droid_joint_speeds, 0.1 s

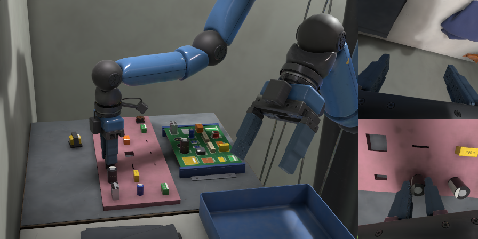R joints -3 26 66 0 -93 9, 592 -193 46, 0 0 -100, 11 99 0, 24. L joints 17 20 118 0 -94 -17, 607 379 315, 65 20 -73, -7 98 20, 94. Torso joints 735. Base. Camera 1129 908 700, -52 -75 -41, -83 55 3

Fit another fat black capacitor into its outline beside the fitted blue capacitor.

[0.00, -0.01, 0.21, 0.00, -0.20, 0.00, 0.79, 0.00, 0.00, 0.00, 0.00, 0.00, 0.00, 0.00, 0.000, 0.000, 0.000, 0.00]
